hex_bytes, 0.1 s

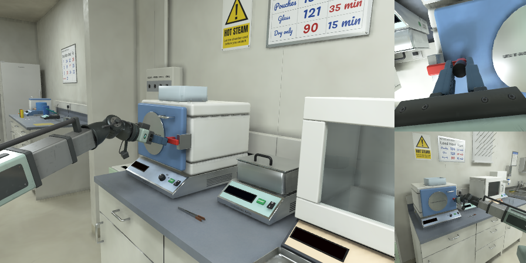R -137 196 1038, 72 32 61, -65 0 76, 24. Camera 1276, 0 15 99, 100 -2 0

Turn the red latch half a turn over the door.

800800800800800800991
